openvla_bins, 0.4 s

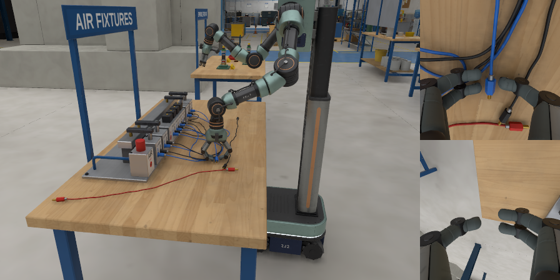R -49 -491 2132, -26 75 62, -11 61 -78, 23, tips 0 -21 130, 12 19 131, -12 20 131. L 27 85 1406, 1 93 37, 100 -1 1, 22, tips 0 20 129, 12 -19 130, -12 -19 131. Base. Camera 584, -1 -93 -37

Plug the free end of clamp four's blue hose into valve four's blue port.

128 128 128 128 128 128 47 128 128 128 128 128 128 128 128 128 128 128 128 128 128 128 18 128 126 128 128 132 128 128 131 128 128 128 128
